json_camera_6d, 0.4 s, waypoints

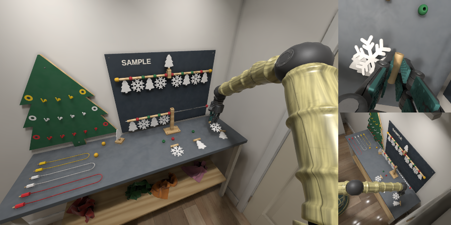R 327 56 976, -3 82 57, -35 -55 76, 15. Base. Head -6 30. Camera 653, 0 -86 -50
{"arm": {"position": [0.327, 0.056, 0.976], "rotation": [-0.938, 0.173, -0.301, -0.346, -0.545, 0.764], "gripper": 0.015}, "base": [0.000, 0.000, 0.000], "head": [-0.104, 0.526]}

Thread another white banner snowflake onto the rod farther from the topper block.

{"arm": {"position": [0.377, -0.027, 1.020], "rotation": [-0.938, 0.171, -0.301, -0.299, -0.837, 0.458], "gripper": 0.009}, "base": [0.000, 0.000, 0.000], "head": [-0.106, 0.526]}
